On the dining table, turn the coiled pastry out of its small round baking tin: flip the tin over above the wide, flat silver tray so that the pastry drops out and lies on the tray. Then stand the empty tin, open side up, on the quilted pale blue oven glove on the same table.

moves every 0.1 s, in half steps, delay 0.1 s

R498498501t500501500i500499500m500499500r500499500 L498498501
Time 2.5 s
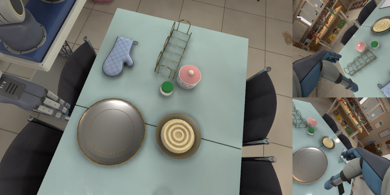C569 R446604287500600500597500475081t513490603i518589604m503590605r489590602e392521358 L504604398500600500403500525080t513510603i518411604m503411605r489410602e412520434

R505500494501498497500t500512501i500488501m500488500r500488500
R520504484503494493500t500511501i500486501
R540510470506486491500t500514500i500487500m500488500r500489500
R557516456508482487500t500512500i500489500m500488500r500489500
R571524448509480482500t500513500i500488500m500488500r500488500
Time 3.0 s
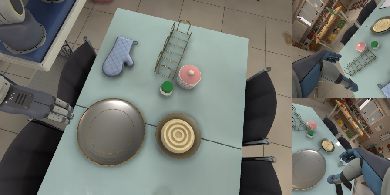C569 R453606282505600503598496482058t513504604i518573605m503576605r490577602e394523350 L504604398500600500403500525080t513510603i518411604m503411605r489410602e412520434

R579530445508478480500t500513500i500488500m500488500r500488500
R581536449505476479500t500512500i500488500m500488500r500488500
R580540454505478479500t500510500i500489500m500488500r500488500
R579548460505480479500t500508500i500495500m500495500r500494500
R578556465502482479500t500503500i500496500m500495500r500495500
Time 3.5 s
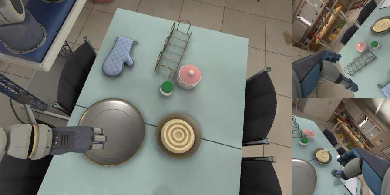C569 R476616268521597513598478502023t513521605i518556606m503557606r489558602e402536321 L504604398500600500403500525080t513510603i518411604m503411605r489410602e412520434

R577562474501482480500i500499500m500499500r500497500
R572568482501482480500t501506498i500494499m500496499
R567576488501484480500t500501500i500499500m500499500
R563580493499486481500t501507498i500496499m500497499
R559584501497486482500t500498501i500501500m500500501
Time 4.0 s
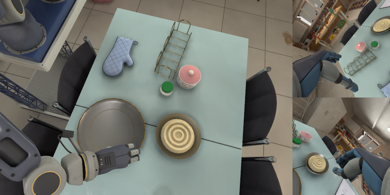C569 R499637262537591520590459519013t513527604i518551605m503554605r490554602e413565297 L504604398500600500403500525080t513510603i518411604m503411605r489410602e412520434

R555588509497486482500t500499501i500502500m500500501
R548590513497488482500m500501500
R545592515497490485500
R540592519497490485500
R533588523498490487500
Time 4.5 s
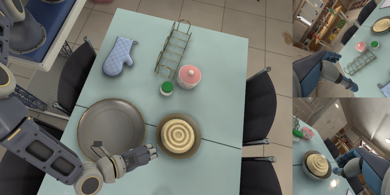C569 R512660265547585523581448529015t513525605i518553605m503554605r490554602e420586290 L504604398500600500403500525080t513510603i518411604m503411605r489410602e412520434

R525574522498492489500
R517556517497496492500
R508532512498498494500
R503510505
hold
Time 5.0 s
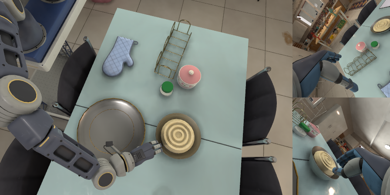C569 R518676269553582524574442534015t513525605i518553605m503554605r490554602e425606288 L504604398500600500403500525080t513510603i518411604m503411605r489410602e412520434

hold
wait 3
R497496502
R497494502
hold
hold
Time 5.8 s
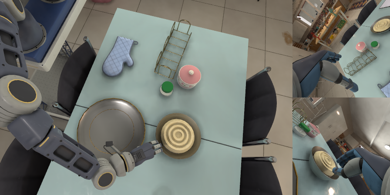C569 R517676269552582524574442534015t513525605i518553605m503554605r490554602e425605288 L504604398500600500403500525080t513510603i518411604m503411605r489410602e412520434

R498500501
R499510503
R503522505
R508536509
R512546511
R516548509
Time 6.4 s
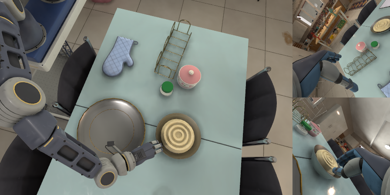C569 R518681270552582524574442534015t513525605i518553605m503554605r490554602e426609289 L504604398500600500403500525080t513510603i518411604m503411605r489410602e412520434

R517546510
R517540510
R516532509
R513524508
R509518506t500506500i500496500m500495500r500494500
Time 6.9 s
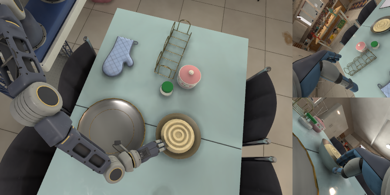C569 R523693272552582524574442534015t513525605i518553605m503554605r490554602e431622292 L504604398500600500403500525080t513510603i518411604m503411605r489410602e412520434

R505512504
R502504503t500506500i500495500m500495500r500494500
Rt500506500i500495500m500495500r500500499
R498500501t500505500i500495500m500495500r500500499
Rt500500499i500495500m500495500
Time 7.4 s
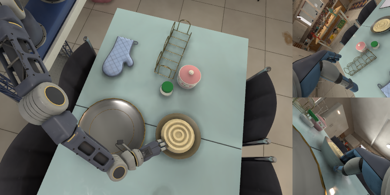C569 R525696273552582524574442534004t513532605i518548605m503548605r489550603e433626294 L504604398500600500403500525080t513510603i518411604m503411605r489410602e412520434

Rt500507498i500497499m500498499r500498499
R498498501t502521491i499490495m500494496r500497499
Rt504532483i499484491m501491494r501496499
R500496500t505534480i498482490m501490494r501495498
R504488502
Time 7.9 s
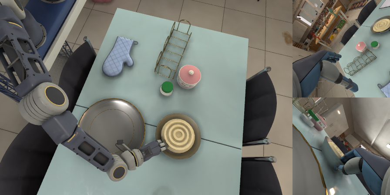C569 R525696273552582524574442534000t513535604i516545605m504546605r490550602e433626294 L504604398500600500403500525080t513510603i518411604m503411605r489410602e412520434

R508474504m500490495
R513454508
R516436509
R510420508
R499410503
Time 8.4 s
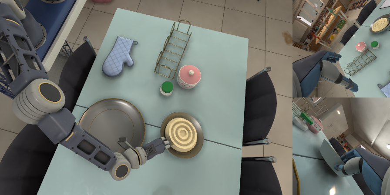C569 R528686274552582524574443534000t513535604i519546605m503547605r490550602e434619293 L504604398500600500403500525080t513510603i518411604m503411605r489410602e412520434

R486402497500498500500t504531482i497480490m502489494
R474398498501496497500e477412494
R453402496501494497500
R437410493501492497500
R420426490502490499500
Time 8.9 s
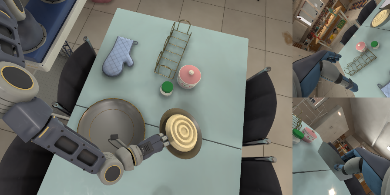C569 R521662273550583525574444537000t514535604i518548605m506546605r490549602e427595291 L504604398500600500403500525080t513510603i518411604m503411605r489410602e412521434

R407444489500488500500
R397464488498486501500
R393476489498486501500
R392484487499486503500
R392488487498486504500
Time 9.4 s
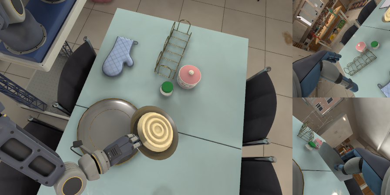C569 R494651270544585528572448546000t514535604i518548605m506546605r490549602e412579290 L504604398500600500403500525080t513510603i518411604m503411605r489410602e412521434

R392492487495486506500
R392494487493486507500
R393498489494486509500
R394506488494486509500
R403516489493486507500
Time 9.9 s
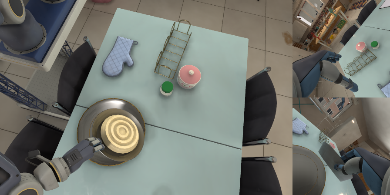C569 R465651267532591527569458558000t514535604i518548605m506546605r490549602e399571290 L504604398500600500403500525080t513510603i518411604m503411605r489410602e412521434

R417524492493488507500
R438522494495492506500
R459514497497496502500
R480506499e501502497
Re506502498
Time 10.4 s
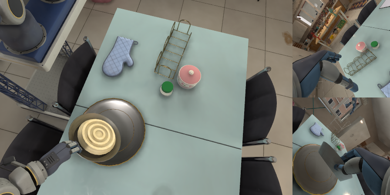C569 R447657265524594524567466566000t514535604i518547605m506546605r490549602e393571290 L504604398500600500403500525080t513510603i518411604m503411605r489410602e412521434

hold
Rt502531482i499479490
hold
R498490501497500502500
R499488503490500510500
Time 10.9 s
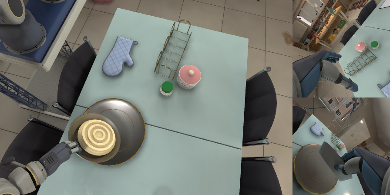C569 R447658265523594524567467566000t514535604i517547605m506546605r490549602e394570290 L504604398500600500403500525080t513510603i518411604m503411605r489410602e412520434

R502486506481500518500
R504484509474500525500
R504482509468500532500
R506482508465502534500m498489493
R507480510465502534500
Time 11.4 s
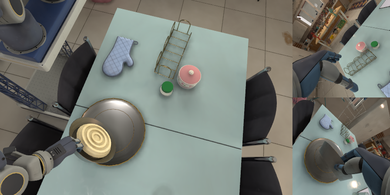C569 R447655266499600500571501570000t514535604i517547605m506546605r490549602e402558299 L504604398500600500403500525080t513510603i518411604m503411605r489410602e412520434

R507480510463500535500
R508480512465500537500m501491495
R509482513465502537500t502530483i500479489
R511486516463502535500
R515488519463502535500
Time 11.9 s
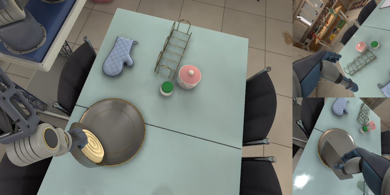C569 R449652267465588467563548561000t514536604i517547605m503546605r490548601e417546315 L504604398500600500403500525080t513510603i518411604m503411605r489410602e412520434

R518490519465504537500m501489494
R520492522466506538500
R521492524466508538500
R523490523466508538500
R522486521467510540500
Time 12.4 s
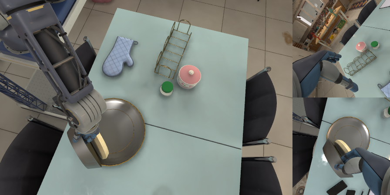C569 R453649272437555446542583536000t514536604i517547605m504546605r490548601e440546334 L504604398500600500403500525080t513510603i518411604m503411605r489410602e412520434

R521482520467512540500
R523486518468512542500m500489494r500499500e584570566
R525492519468512542500e581584558
R532500522469512543500e571594543
R534504521471512542500e564604529
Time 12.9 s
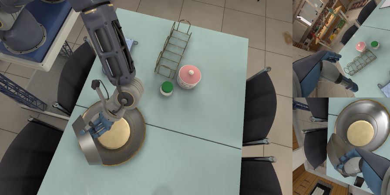C569 R460645277418509444508600505000t514535604i517546604m505546605r490547601e462562351 L504604398500600500403500525080t513510603i518411604m503411605r489410602e412520434

R532508519472512544500i499481490m499488493e554610519 L497498499
R530508516473512545500e545614508
R527510511475510544500e537618497
R526510509476510546500t501531482i498483492m497487492e525620490
R522510507477510545500e512620479 Le500500500
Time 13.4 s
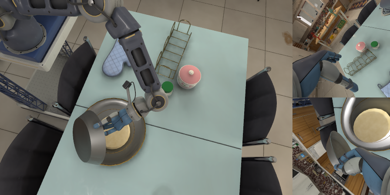C569 R469647281418462456466593483000t514535605i518545604m507546605r490547601e475591356 L504604398500600500403500525080t513510603i518411604m503411605r489410602e412520434

R517512503480510541500e502610472 Le503502498
R511508502484508530500t501532482m501490496e496586473 Le500500500
R506504501489506520500m501492496r500498500e495554482
R501500502495502511500
Rm500489494r500497499
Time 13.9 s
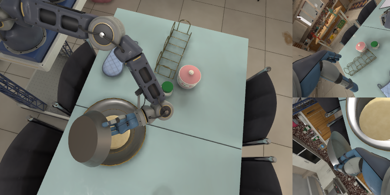C569 R474649282430436469441577474000t514534605i519545605m503546605r490547601e476615350 L504604398500600500403500525080t513510603i518411604m503411605r489410602e412520434

R498496501498500504500m501490495r500497499
hold
R496496501498500504500m502492496
hold
R497496499498500501500
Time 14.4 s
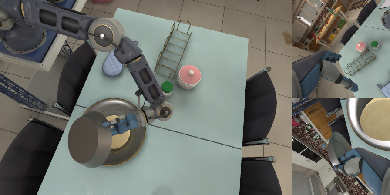C569 R474649282431434470439575474000t514534605i519545605m502546605r490546601e476617350 L504604398500600500403500525080t513510603i518411604m503411605r489410602e412520434

R498492501501498494500
R498488501505498487500
R501484504512496475500t500532482m502491496r501497499
R499480503517494464500
R499474506520492459500
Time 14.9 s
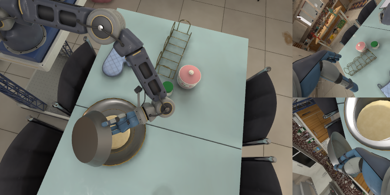C569 R474647283423447464452585478000t514535605i519545605m504546605r490546601e477609352 L504604398500600500403500525080t513510603i518411604m503411605r489410602e412520434

R500474507523492455500m500490494r500496498
R501478509524490454500
R500480510525488456500
R498480511525488456500
R498482511526488457500
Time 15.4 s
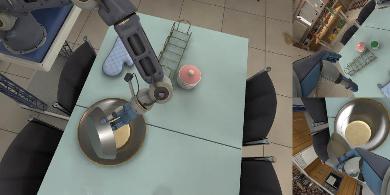C569 R474643284414494449494600497000t514535605i519545605m504546604r490546601e472580356 L504604398500600500403500525080t513510603i518411604m503411605r489410602e412520434

R496486512528486459500
R495490518529486458500
R495490525530484460500t499531482m500491496
R496490532532482461500
R495492542533482463500
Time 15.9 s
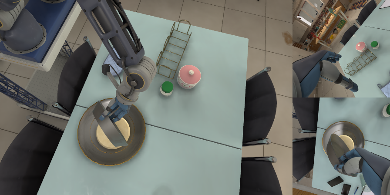C569 R474643289429541443531591526000t514535604i519545605m503545604r490546601e456554353 L504604398500600500403500525080t513510603i518411604m503411605r489410602e412520434

R495492549534482464500
R495492552534480464500
R496492554535478466500
R495494557537478469500t500530483r501495498
R496498561538478471500
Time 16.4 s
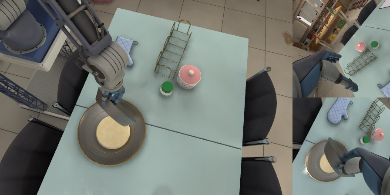C569 R474643303460578451549563560000t513536604i519546605m503546605r490546601e436538347 L504604398500600500403500525080t513510603i518411604m503411605r489410602e412520434

R496504568541478472500
R496512576542478473500
R496520583542476476500t499529483i497480490r501494497
R498526589543476478500
R500530588544474479500
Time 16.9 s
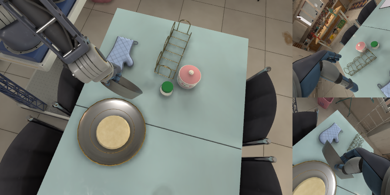C569 R475647324489597480544523587000t514536604i518547605m503546605r490547602e425535338 L504604398500600500403500525080t513510603i518411604m503411605r489410602e412520434

R498534584546474483500e514542439
R497536577546474485500e524554432
R500538570546474485500e529568429
R499540562545474488500e535582427
R499544554545474491500t499528484i498479489e539594434
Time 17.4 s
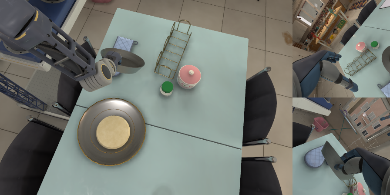C569 R476658347504598521521478595000t514536604i518547606m503546605r490547601e429547321 L504604398500600500403500525080t513510603i518411604m503411605r489410602e412520434

R500546549543476495500e545602442
R500550546541476496500e547608453
R500548539539478497500e547610465
R501546533535480498500e540602477
R500534524526484499500e530578487
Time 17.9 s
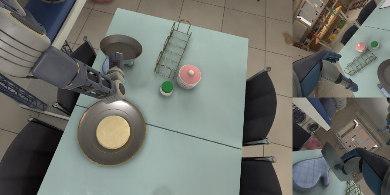C569 R476673361498581559497441581000t513536604i517547605m503545605r490546601e443579306 L504604398500600500403500525080t513510603i518411604m503411605r489410602e412520434

R499520516517490500500e520554494
R497508507e508526497
Re501510497
R498496501
R498496501503500501500
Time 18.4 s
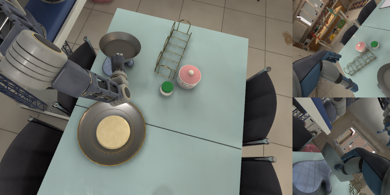C569 R476676363495577564494436577000t513536604i517547605m503545605r491546601e445586305 L504604398500600500403500525080t513510603i518411604m503411605r489410602e412520434

hold
hold
R493504500
R488514501
R486526500t498528484r500494497
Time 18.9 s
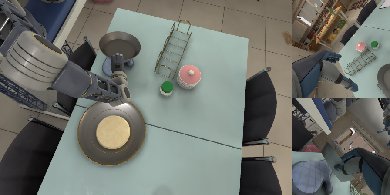C569 R476677363495577564494436576000t513536604i517547605m503545605r491546601e445587305 L504604398500600500403500525080t513510603i518411604m503411605r489410602e412520434

R484534499
R488538496
R494536495
R498532494
R499526496
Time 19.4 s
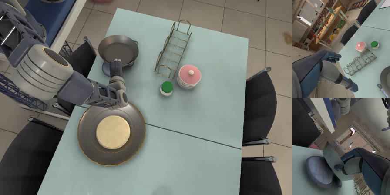C569 R473688362495576565494435576000t513536604i517546605m503545605r490546601e446597303 L504604398500600500403500525080t513510603i518411604m503411605r489410602e412520434

R499518496
R499512498
hold
hold
hold
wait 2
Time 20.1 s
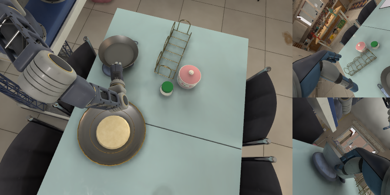C569 R473691362495576565494435576000t512535604i517546605m503545605r490546601e446600302 L504604398500600500403500525080t513510603i518411604m503411605r489410602e412520434

R500500500500500500500
hold
R498500501
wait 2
R498500501498500501500t499515494i500490496m501496498r500497498
Rt500501500i500499500m500499500r500499500
Rt500498500i500502500m500502500r500502500
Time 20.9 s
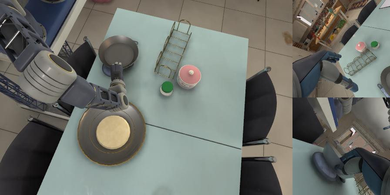C569 R473692362495576564494435576000t512535604i517546605m503545605r490546601e446600303 L504604398500600500403500525080t513510603i518411604m503411605r489410602e412520434

Rt500496500i500504500m499504500r500504500
Rt500492499i500508499m500508499r500505500
Rt500491500i500508500m500507500r500508501
Rt500494500i500503500m501504500r500504501
Rt500498500
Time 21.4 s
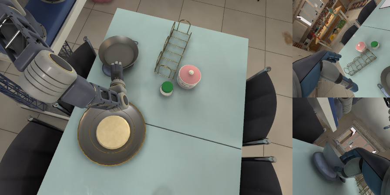C569 R473692362495576564494436576013t513527604i517554605m503553605r490552601e447600303 L504604398500600500403500525080t513510603i518411604m503411605r489410602e412520434

R499494498
R499488496
R500478490
R499464481
R501448473t500487500i500513500m500513500r500513500
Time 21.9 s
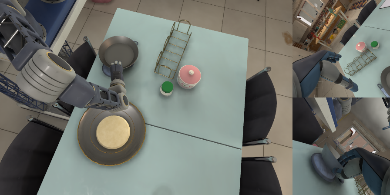C569 R474689360494576564494436576016t513525604i517554605m503554605r490554602e446598302 L504604398500600500403500525080t513510603i518411604m503411605r489410602e412520434

R502432467t500478500i500522500m500518501r500521501e485444503
R502426467
R502424467t500488500m500512500r500511500
R501434473
R500452483
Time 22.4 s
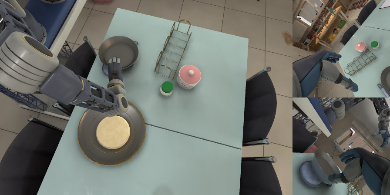C569 R474672352495577564494436576056t513505604i518575605m503572606r490574603e441583303 L504604398500600500403500525080t513510603i518411604m503411605r489410602e412521434

R499472491
R499488496
hold
hold
hold
